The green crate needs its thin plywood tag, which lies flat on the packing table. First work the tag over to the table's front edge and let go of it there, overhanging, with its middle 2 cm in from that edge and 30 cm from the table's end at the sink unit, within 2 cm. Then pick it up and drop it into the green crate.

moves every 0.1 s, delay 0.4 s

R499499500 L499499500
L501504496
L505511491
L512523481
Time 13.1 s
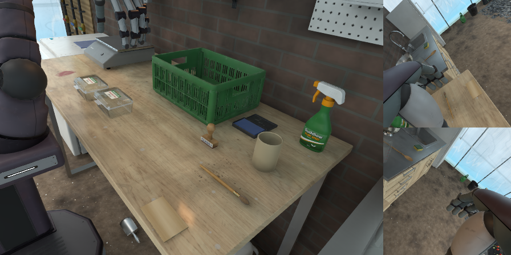C532 R429510316500600500563500423114t515476637i521609641m504609641r487610636l472611618e323487337 L459532388500600500437500577114t515524637i521391641m504391641r487390636l472389618e371497460

L520536471500501499500
L525547463
L527553459
L528556459499501499500
L527558460
L527559461499501499500
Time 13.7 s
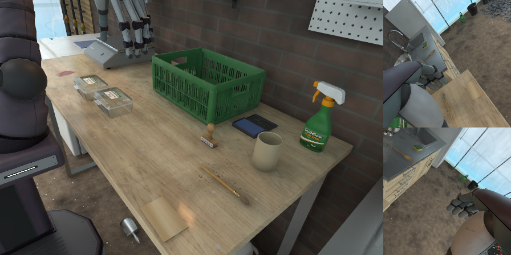C532 R429509316500600500563500423114t515476637i521609641m504609641r487610636l472611618e323487337 L462538383500600500437500577114t515524637i521391641m504391640r487390636l472389618e374496458

L526561462499501499500
L525562463
L523563465499501499500
L522564467
L521566469499501499500
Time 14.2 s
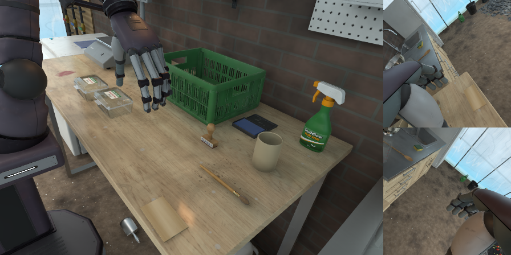C532 R429510316500600500563500423114t515476637i521609641m504609641r487610636l472611618e323487337 L472559368500600500438500578114t515524637i521391641m504391640r487390636l472389618e387490447

L517557475
L510542482
L505526489
L502517493
L502514495
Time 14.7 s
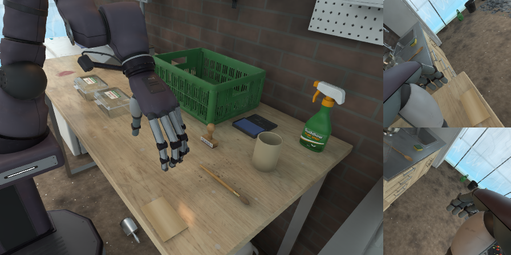C532 R429510316500600500563500423114t515476637i521609641m504609641r487610636l472611618e323487337 L482583354501600500439501579114t515524637i521391641m504391640r487390636l472389618e406489433

L503513495
L502513496
L503512496
L504511495499500499500
L503512495
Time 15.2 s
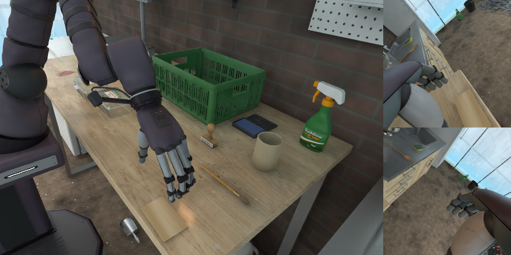C532 R429510316500600500563500423114t515476637i521609641m504609641r487610636l472611618e323487337 L485596349501600499439501579114t515524637i521391641m504391640r487390636l472389618e416491427

L501514495500501500500e516508500
L499516496e520511505
L499517497e523513510
L500516498e523514511
L500515497e522514510
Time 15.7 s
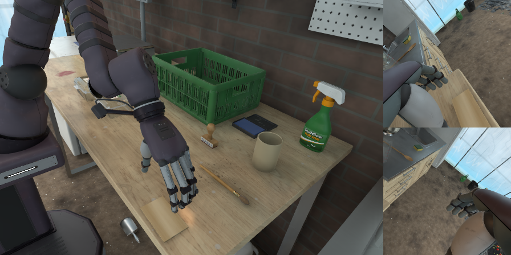C532 R429510316500600500563500423114t515476637i521609641m504609641r487610636l472611618e323487337 L487601347501600499439502579114t515524637i521391641m504391640r487390636l472389618e420493425

L501515497e521514509
L501515496e520515508
L502517496e522517508
L502519496e524519508
L502517497e521516506
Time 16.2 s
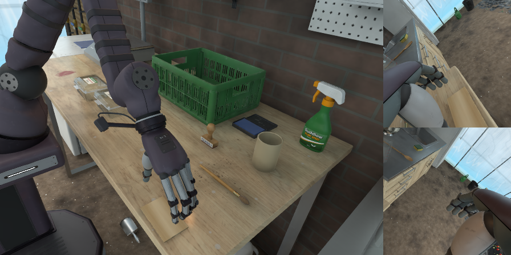C532 R429510316500600500563500423114t515476637i521609641m504609641r487610636l472611618e323487337 L487608346501600499440501580114t515524637i521391641m504391640r487390636l472389618e428497428

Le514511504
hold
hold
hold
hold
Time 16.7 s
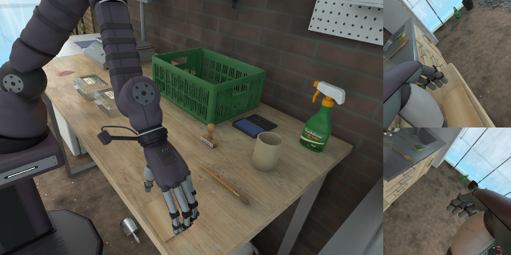C532 R429510316500600500563500423114t515476637i521609641m504609641r487610636l472611618e323487337 L488615344501600499440501580114t515524637i521391641m504391640r487390636l472389618e437503430

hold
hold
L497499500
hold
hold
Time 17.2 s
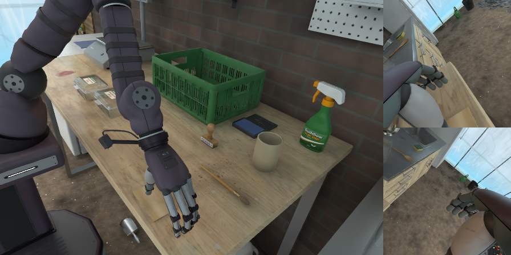C532 R429510316500600500563500423114t515476637i521609641m504609641r487610636l472611618e323487337 L488616344501600499440501580114t515524637i521391641m504391640r487390636l472389618e438505431

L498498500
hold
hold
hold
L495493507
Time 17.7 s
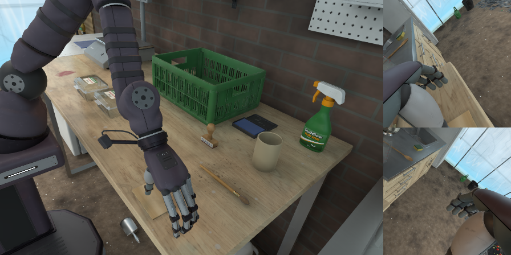C532 R429510316500600500563500423114t515476637i521609641m504609641r487610636l472611618e323487337 L488616344501600499440501580114t515524637i521391641m504391640r487390636l472389618e438505431

L490488514
L485488523
L482492529
L480499532500499500500
L482505529
L485510523
L490509515
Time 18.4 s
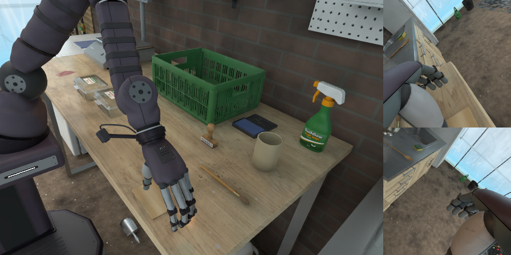C532 R429510316500600500563500423114t515476637i521609641m504609641r487610636l472611618e323487337 L486614347501600499440502580114t515524637i521391641m504391640r487390636l472389618e434502433

L494506508
hold
hold
hold
hold
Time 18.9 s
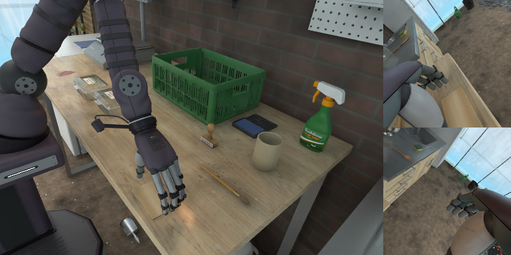C532 R429510316500600500563500423114t515476637i521609641m504609641r487610636l472611618e323487337 L481616357501600499439502579114t515524637i521391641m504391640r487390636l472389618e430502442

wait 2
L499501500
L499503501
L499505501
L499505501
L499506501
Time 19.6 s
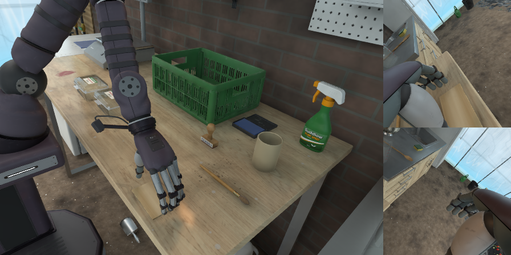C532 R429510316500600500563500423114t515476637i521609641m504609641r487610636l472611618e323487337 L480617358501600499439501579114t515524637i521391641m504391640r487390636l472389618e430503443

L499506501e509510509
L499506501e509511510
L499506500e509512510
L499506500e508510507
L499506500e507509505
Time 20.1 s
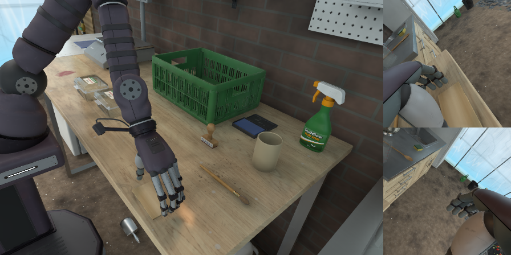C532 R429510316500600500563500423114t515476637i521609641m504609641r487610636l472611618e323487337 L480619358501600499439501579114t515524637i521391641m504391640r487390636l472389618e432504444

L499506500e507508505
L499506500e507508504
L498499500e499499500
L498498501
hold
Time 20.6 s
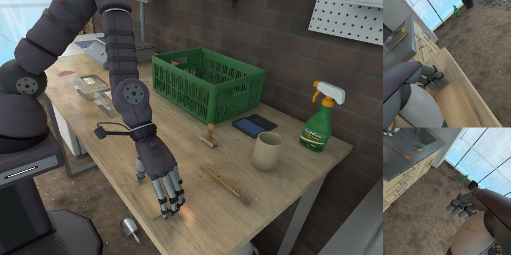C532 R429510316500600500563500423114t515476637i521609641m504609641r487610636l472611618e323487337 L481621358501600499439501579114t515524637i521391641m504391640r487390636l472389618e436508447

Lm500499501
hold
hold
L499499500500501500500t500496502i500505500m500505500r500505500l500504502
hold
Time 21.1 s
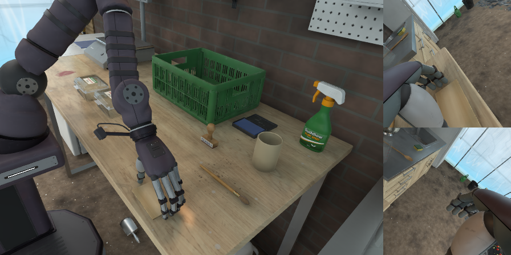C532 R429510316500600500563500423114t515476637i521609641m504609641r487610636l472611618e323487337 L481622358501600499439502579114t515525637i521391641m504391640r487390636l472389618e436509447

L498499500t500495502i500505500r500505500
L498499501500501500500t500495501i500505500m500505500r500505500l500505501
L498500501t500495501r500505500
L498501501500501500500i500503500m500504500r500503500
L498502500500502500500t500498501i500501500m500499500r500503500l500502500
L497502501500503500500
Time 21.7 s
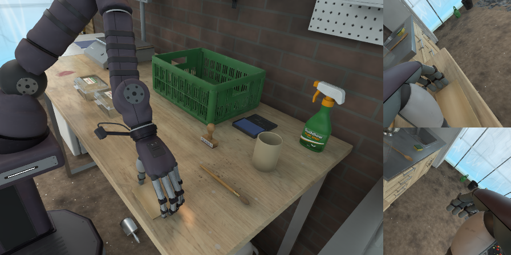C532 R429510316500600500563500423114t515476637i521609641m504609641r487610636l472611618e323487337 L481621358501600499440502580110t515521639i521396641m504394641r488395636l472393620e436509447

L496502501500505500500
L494502502500510500500t499498501
L491501503500515500500
L489502505500521500500
L488502506500524500500
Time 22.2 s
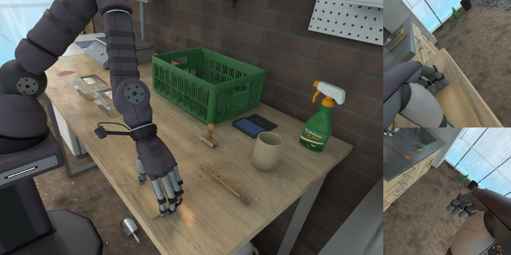C532 R429510316500600500563500423114t515476637i521609641m504609641r487610636l472611618e323487337 L480622358501600498441502581106t516519639i521398640m504397640r488401636l472399621e436509448

L487502507500526500500
L487502507500526500500
L486502507500526501500
L487502507500526501500
L486502507500527501500
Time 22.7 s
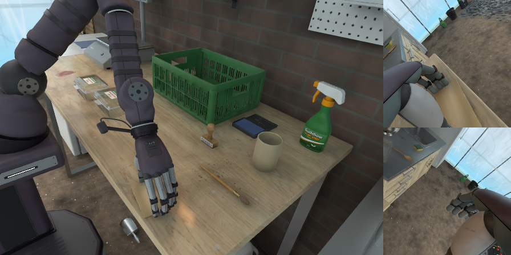C532 R429510316500600500563500423114t515476637i521609641m504609641r487610636l472611618e323487337 L478622359501600498458502591106t516518640i521398640m504396640r488401636l472399621e435510449

L487502507500527500500
L486502507500527500500
L487502508500527500500
L486502508501527500500
L487502508501527500500t499499500i500503500m501502500r500501500l500501500
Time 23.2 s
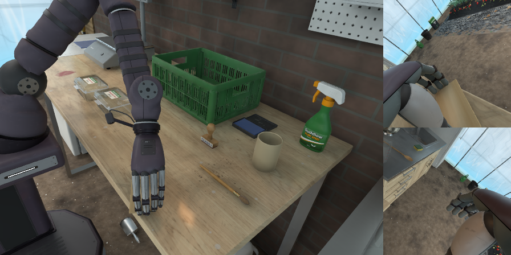C532 R429510316500600500563500423114t515476637i521609641m504609641r487610636l472611618e323487337 L474622362500600498490502599106t515518640i521397640m504396640r488401636l472399621e435509449

L487502507500527500500
L487502507500526500500
L487501507500526501500
L487501507500526500500i501502501m499500500
L487502507500527501500
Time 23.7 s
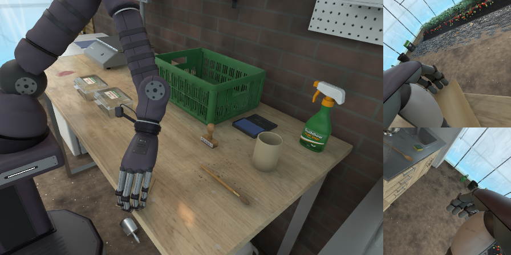C532 R429510316500600500563500423114t515476637i521609641m504609641r487610636l472611618e323487337 L469622364500600499525501597106t515518640i521397640m504396640r488402636l472400621e436509446

L487502506500526500500
L489502506500524500500
L490501505500520500500t501496501i500503500m500501500r500501500l500501500
L492501504500516501500
L494502503500512501500
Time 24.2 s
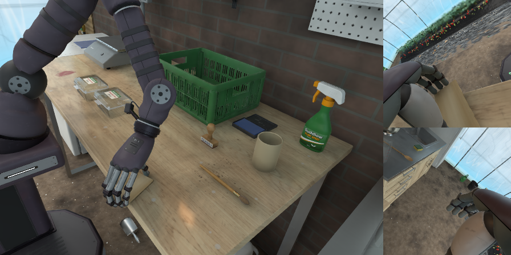C532 R429510316500600500563500423114t515476637i521609641m504609641r487610636l472611618e323487337 L464622367499600499556501583107t514519639i521398640m504397640r488402636l472400621e437506438

Lt500494502
L496501501i499503501m500501500r500501500
L497501500
hold
L498501500499501501500
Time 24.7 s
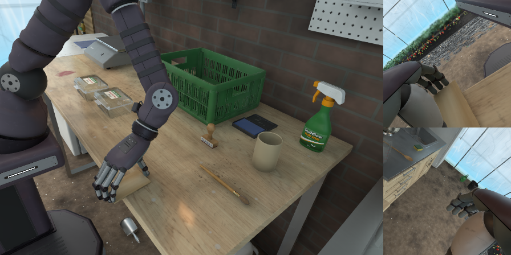C532 R429510316500600500563500423114t515476637i521609641m504609641r487610636l472611618e323487337 L461622369499600499576501566108t515521638i521399640m504398640r488403636l472401621e437503429

hold
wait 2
L496490498501500498500t499495501i501501500e490491492
L494480496503500496500t500499500i500501500e479483488
L492477494505500494500t500502500i500499500m500499500r500498500l500499500e474479485
L492481494506500494500t500505499i500496500m500497500r500492500l500493500e475482485
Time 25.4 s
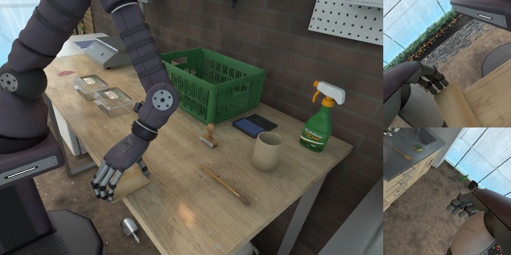C532 R429510316500600500563500423114t515476637i521609641m504609641r487610636l472611618e323487337 L461622369499600499578501563107t516521638i520399641m504398640r488404636l472401621e437503428

L493488495506500493500t500502500r500491500e479485485
L493491495506500493500t500499501l500499500e481487484
L493492495505500493500r500498500l500498499e481488485
L492492494505501493500t500494501i500507500m500508500r500508500l500504500e481489484
L492495494506500493500t500485501i500512500m500512500r500512500l500511500e481490483
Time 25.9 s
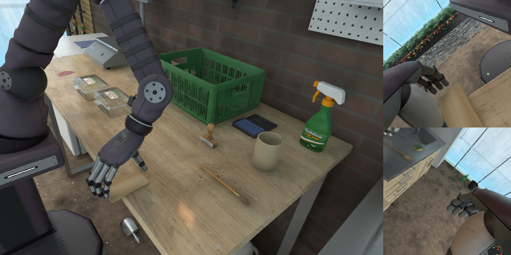C532 R429510316500600500563500423114t515476637i521609641m504609641r487610636l472611618e323487337 L460617368504600503578495563110t515523638i521398641m504397640r488400636l472398621e430498424

L491496494507500492500t500486501i500511500m500512500r500512500l500511500e480490481
L492497494507500492500t500488500i500512500m500512500r500512500l500509499e479490479
L491498493507500492500t500489500i500512500m500512500r500512500l500510499e479491478
L491498493508500491500t500489500i500512500m500512500r500512500l500511500e477491476
L489500490510500488500t500489500i500512500m500512500r500512500l500512500e470491468
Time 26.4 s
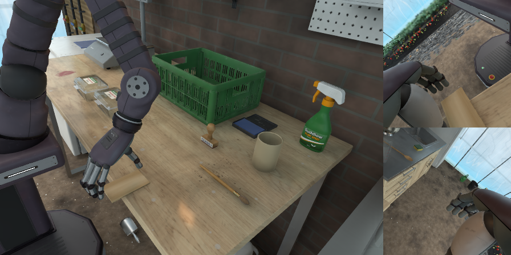C532 R429510316500600500563500423114t515476637i521609641m504609641r487610636l472611618e323487337 L458614366513599510577484562096t515514640i521403641m504403640r488403636l472401622e423493418

L486501489513500485500t500491500i500512500m500512500r500512500l500512500e462491459
L484503487515501482500t500493500i500512500m500512500r500512500l500512500e453493449
L484505486516501480500t500495500i500512500m500512500r500512500l500512500e444497439
L484508487516501479500t500494500i500506500m500505500r500505500l500505500e435504430
L484511487516500479500t499493500i500504500m500504500r500504500l500504500e427514423
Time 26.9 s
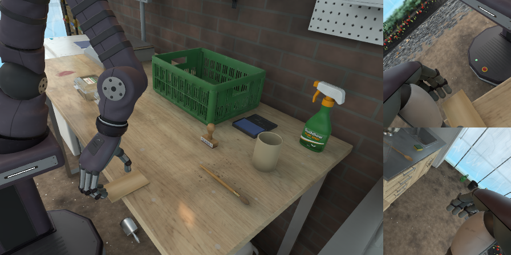C532 R429510316500600500563500423114t515476637i521609641m504609641r487610636l472611618e323487337 L455614364524595520574469560057t515495640i521423641m504423640r488422636l472419621e414490410

L484514488517500479500t500492500l500502500e422525421
L485516489517500479500t500498499i500504499m500502500e418538422
L487517490517500480500t501489498i500508498m500504499l500501500e417550426
L490518493517500480500t500496499i500502499m500501499e422558435
L497519499517500480500t500490498i500503499m500502499e435560445
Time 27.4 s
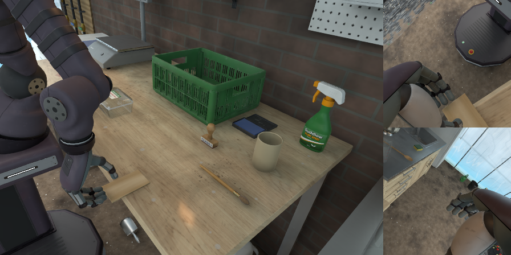C532 R429510316500600500563500423114t515476637i521609641m504609641r487610636l472611618e323487337 L451616360547580538563440550031t515484640i521438641m504437640r488436636l472434621e393489387

L504518505516501480500t499503501i500495501m500498501e450558454
L512514512512501485500e473544466
L517509516508501490500e492527478
L515505514504500495500e504512488
hold
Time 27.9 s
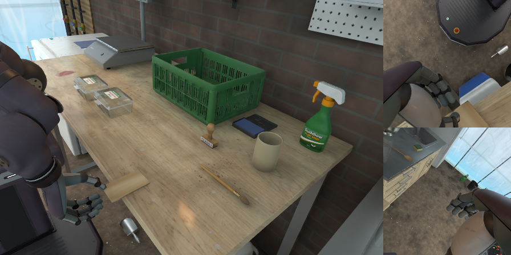C532 R429510315500600500563500423114t515476637i521609641m504609641r487610636l472611618e323487337 L447621357565554553542416534016t516473638i521443639m504441639r488438636l472436621e362507360

hold
hold
hold
hold
hold
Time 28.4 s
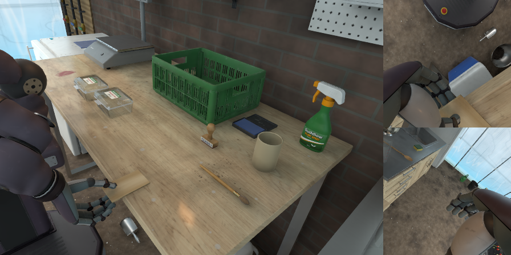C532 R429510315500600500563500423114t515476637i521609641m504609641r487610636l472611618e323487337 L453624362572538558530407524023t515477639i521439640m504439640r488438636l472436621e356518351

L500499501
L500500502
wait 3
L500499500t500495500i500504500m500505500r500505500l500505500
hold
Lt500495500i500504500m500505500r500505500l500505500
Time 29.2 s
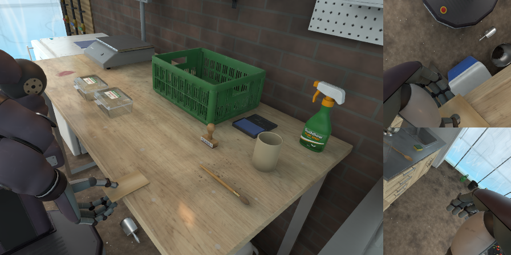C532 R429510315500600500563500423114t515476637i521609641m504609641r487610636l472611618e323487337 L453624362572538558529407523023t515477639i521439640m504439640r488438636l472436621e356518351

Lt500496500i500504500m500505500r500505500l500505500
Lt500496500i500504500m500505500r500505500l500505500
Lt500496500i500505500m500505500r500505500l500505500
Lt500496500i500505500m500505500r500505500l500505500
Lt500501500i500505500m500505500r500505500l500505500
Li500505500r500500499
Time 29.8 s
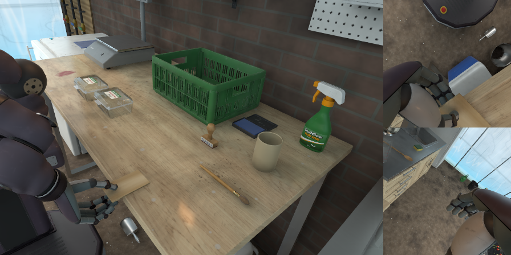C532 R429510315500600500563500423114t515476637i521609641m504609641r487610636l472611618e323487337 L453624362572538558529407523009t515470639i521445640m504447641r488446636l472444621e356518351

Lt501495499i500501499m500501499r500501499l500504500
Lt501486497i499503498m501501499r500502499
Lt502479494i499506497m501503498r500502499
L499498501t502480493i499509496m500505497r501503499
L499494501t502480493m500507497l500501500
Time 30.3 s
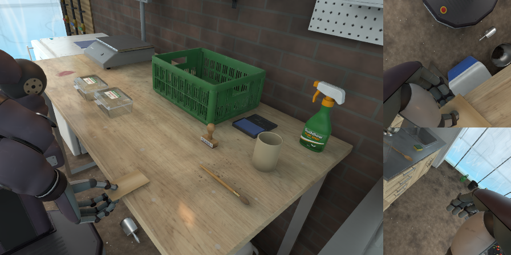C532 R429510315500600500563500423114t515476637i521609641m504609641r487610636l472611618e323487337 L453624362572538558529407523003t515471640i521452641m504453641r487451636l472451621e356518351

L499487501i499509496r501504498
L500476501l500501500e483500507
L501467502i499510495r500502499e478501509
L506459506e481498511
L512457511e487497509
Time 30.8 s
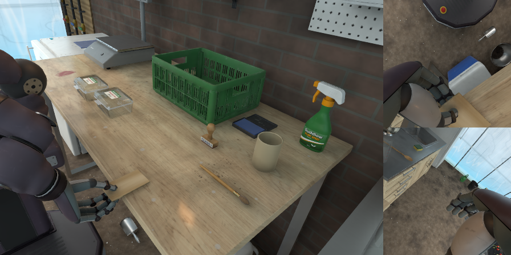C532 R429510315500600500563500423114t515476637i521609641m504609641r487610636l472611618e323487337 L453623362572537558529407523000t515466639i521451640m504452641r488451636l472454621e356518351

L517464516e494499504
L519474518
L514485514
hold
hold
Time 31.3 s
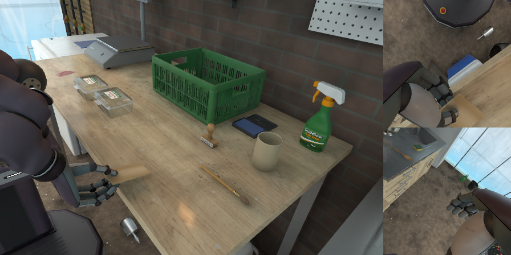C532 R429510315500600500563500423114t515476637i521609641m504609641r487610636l472611618e323487337 L455610364572538558530408524000t516466639i521452640m504453641r488453635l472454621e350517355

hold
hold
L502492506
L505482512
L511468524499501502500e501488511
L515456534497501503500e502485513
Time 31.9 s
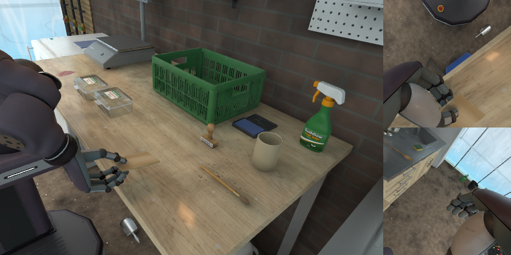C532 R429510315500600500563500423114t515476637i521609641m504609641r487610636l472611618e323487337 L460605368572538558530407524000t516466639i521452640m504453641r488453635l472454621e351517355

L519450543497501504500t500481494e507482515
L522449548497501504500e510485510
L523451551497501504500e515485509
L524453553497501504500e520490502
L525455555497501504500e526488503
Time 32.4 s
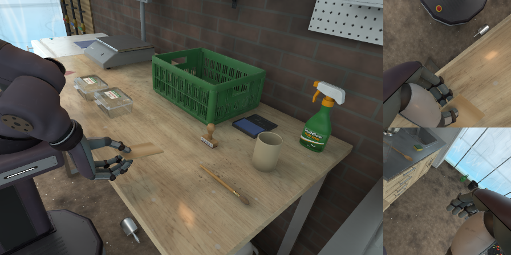C532 R429510315500600500563500423114t515476637i521609641m504609641r487610636l472611618e323487337 L463598373572539557531408524000t516466639i521452640m504453641r488453635l472454621e351514358

L526457557497501504500e531490498
L527459559497501504500e538491496
L527461560497501504500e544492495
L527462560497501504500e550493496
L527463561497501504500e553490504
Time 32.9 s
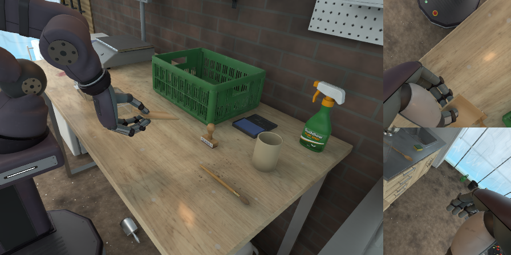C532 R429510315500600500563500423114t515476637i521609641m504609641r487610636l472611618e323487337 L473580391570547554537412528000t515466640i521452640m504453641r488453635l472454621e357508361

L528465562497501504500e558491507
L528467562497501504500e559488516
L529470563497501504500e563491518
L529474564497501504500e561488528
L530479566497501504500e563491533
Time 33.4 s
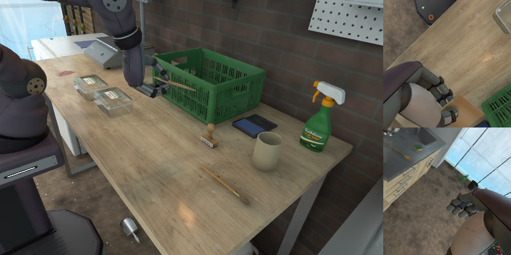C532 R429510315500600500563500423114t515476637i521609641m504609641r487610636l472611618e323487337 L484565413568553550543415531000t515466640i521452640m504453641r488453635l472454621e374504360

L530485567497501504500e562492540
L530493567497501504500e559492548
L530500567497502504500
L530508566497502504500e551496558
L529515565497502504500e551502557
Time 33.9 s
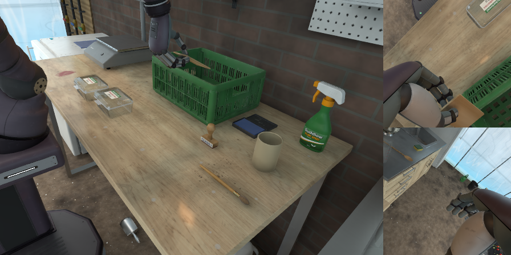C532 R429510316500600500563500423114t515476637i521609641m504609641r487610636l472611618e323487337 L496555437565560546549420534000t515466640i521452640m504453641r488453635l472454621e398499368

L528522563497501503500e547507557
L527528560497501503500e542509558
L524532554498501502500
L521533547498501502500
L516529537t499481493i499509496m500506496r500500501
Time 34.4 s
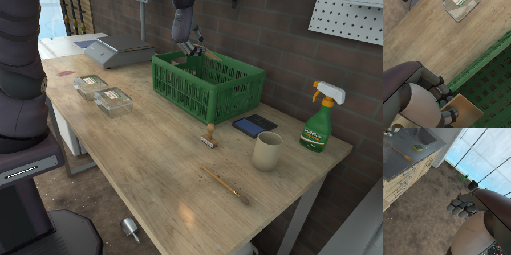C532 R429510316500600500563500423114t515476637i521609641m504609641r487610636l472611618e323487337 L509556462562566542555425537000t515466640i521452640m504453641r488453635l472454621e420497387

L511524527499501501500t499486495i499507497m500505497
L506515516t500495498i500502499m500502499r500500499
Lt500501500i500499500m501499500r500499499l500499500
Lt500503500i500497500m500497500r500497500l500496500
L499500500500500500500t500504500i500495500m500495500r500494500l500494500
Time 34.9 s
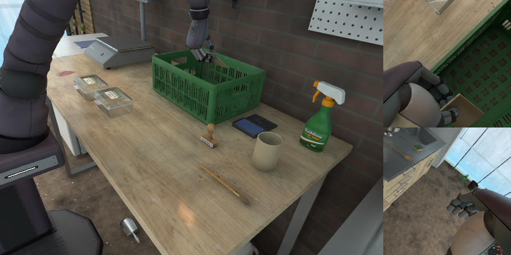C532 R429510316500600500563500423114t515476637i521609641m504609641r487610636l472611618e323487337 L519568482560570539558429539000t515466640i521452640m504453640r488453635l472454621e436501407

Lt500508500i500490500m500489500r500491501l500486500
Li500493500m500492500r500492501l500489500
Lt500502500i500497501l500493500
Ll500498500
Li500501500
